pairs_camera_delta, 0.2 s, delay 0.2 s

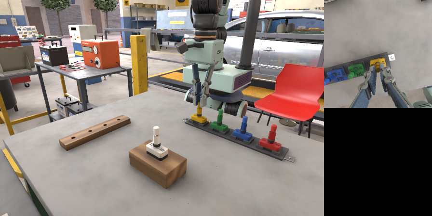R 122 -27 645, 1 92 40, -73 -27 63, 11. Base. Camera 1201, -1 -92 -39

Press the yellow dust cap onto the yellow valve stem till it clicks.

position x=+0 y=+3 z=+1 rotation rx=+0.1 ry=+0.0 rz=+0.0 grip=-11 | base forward=+0 left=+0 turn_left=+0.0
